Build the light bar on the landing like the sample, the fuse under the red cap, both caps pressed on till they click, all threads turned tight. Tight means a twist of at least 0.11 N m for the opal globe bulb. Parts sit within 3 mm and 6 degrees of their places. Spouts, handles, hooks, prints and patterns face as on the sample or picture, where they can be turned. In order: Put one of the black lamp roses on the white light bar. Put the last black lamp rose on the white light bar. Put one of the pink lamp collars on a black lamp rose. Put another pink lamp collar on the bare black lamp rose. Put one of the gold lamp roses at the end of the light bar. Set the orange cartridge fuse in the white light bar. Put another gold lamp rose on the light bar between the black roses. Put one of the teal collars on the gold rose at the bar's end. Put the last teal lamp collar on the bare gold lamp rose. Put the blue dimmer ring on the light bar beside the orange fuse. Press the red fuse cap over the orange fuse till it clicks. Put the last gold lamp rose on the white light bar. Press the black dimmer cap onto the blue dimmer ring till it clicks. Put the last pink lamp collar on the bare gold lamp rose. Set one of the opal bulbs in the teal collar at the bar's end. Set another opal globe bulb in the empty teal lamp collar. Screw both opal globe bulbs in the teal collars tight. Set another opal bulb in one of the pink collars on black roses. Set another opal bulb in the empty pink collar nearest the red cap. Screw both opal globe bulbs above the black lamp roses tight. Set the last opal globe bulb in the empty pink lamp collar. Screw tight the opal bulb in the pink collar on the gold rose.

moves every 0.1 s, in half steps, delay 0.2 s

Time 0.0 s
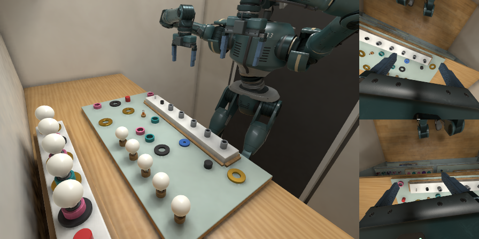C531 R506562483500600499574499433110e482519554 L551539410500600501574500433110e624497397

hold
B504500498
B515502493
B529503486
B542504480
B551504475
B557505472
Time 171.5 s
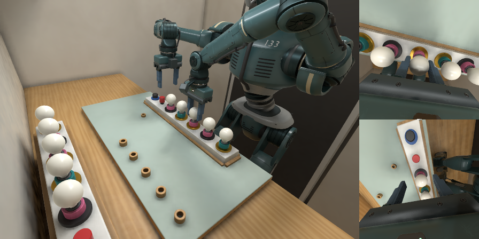C531 R490577444499600499581501559069e478530518 L519594407500600500437500578044e560498359

L502500499500560500497
L502500499499594498497
L502500499500608500500
L500500500500610500500e500524479
L500500500500610500500
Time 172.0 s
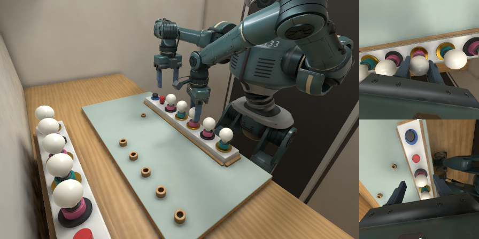C531 R490577444499600499581501559069e478530518 L520594407500600501483500599044e560501356

L500500500500610500500
L500500500500610500497
L500500500500610500497
L500500500501610502500e501518489
L500500500501610502500
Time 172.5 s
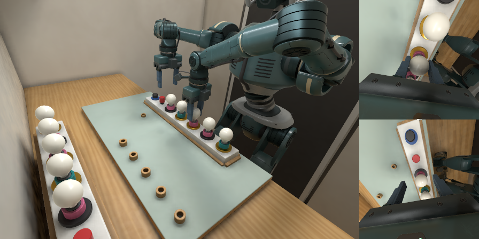C531 R490577444499600499581501559069e478530518 L519594407501600501577499564044e559509351

L500500500498610501500
L502500499499610503500
L503500501501610502500
L503500501500610500500
L503500501500610500500e499512496
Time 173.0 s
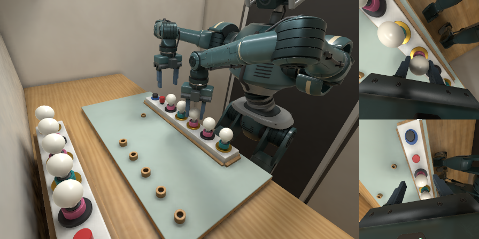C531 R490577444499600499581501559069e478530518 L519594407500600500594500466044e559515348

L503500501500610500497
L503500501500610500497
L503500501500610500497
L503500501500610500497
L503500501500610500500e499508498
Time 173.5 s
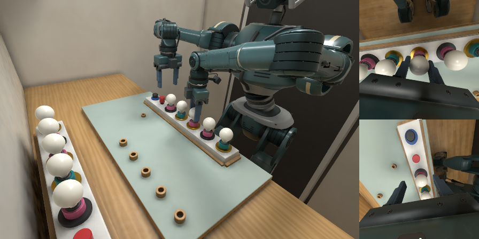C531 R490577444499600499581501559069e478530518 L519594407500600501519501402044e559519346

L502500499498610501497
L502500499498594501500
L502500499500550500500
L502500499500514500500
L502500499498502501497
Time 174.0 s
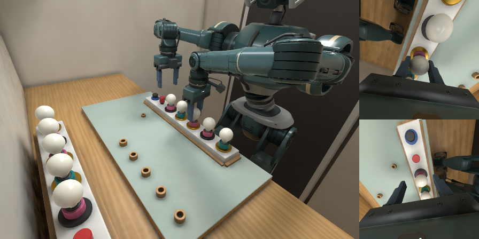C531 R490577444499600499581501559069e478530518 L519595407500600501432501427044e559523345

L502500499498500501497
hold
L502500499500498500510
L502500499500498500508
hold
hold
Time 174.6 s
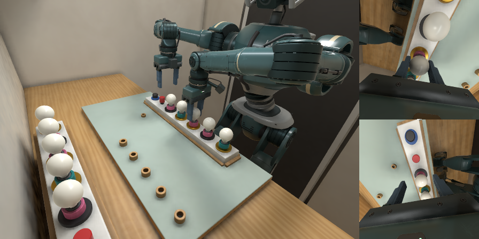C531 R490577444499600499581501559069e478530518 L519595407500600501430501428044e559523345

L501500502500482500500
L501500502500440500500
L500500500500406500500
L500500500500392500500e501482504
L500500500502390499500
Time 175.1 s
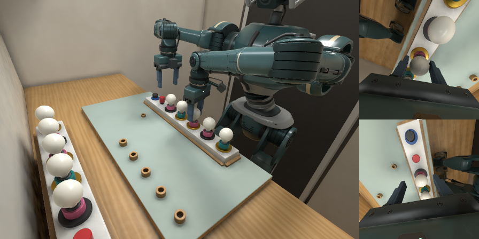C531 R490577444499600499581501559069e478530518 L520595407500600501447500415052e559522345

L500500500502390499500
L499500498500390500500
L500500500500390500500e500482506
L500500500502390499500
L500500500502390499500e501480508
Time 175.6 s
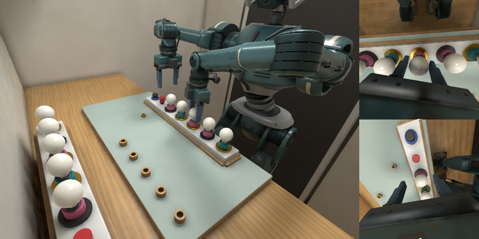C531 R490577444499600499581501559069e478530518 L520595407500600500545500411052e559519346

L500500500500390500500
L500500500500390500500
L500500500502390499500
L500500500502390499500e501478510
L500500500500390500500
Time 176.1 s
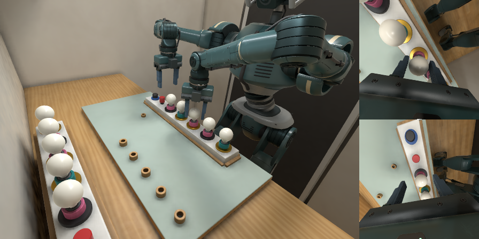C531 R490577444499600499581501559069e478530518 L520595407500600500599500484052e559514349

L500500500500390500500
L500500500500390500500
L500500500502390499500e501474516
L498498501502392499500
L500498500500390500500
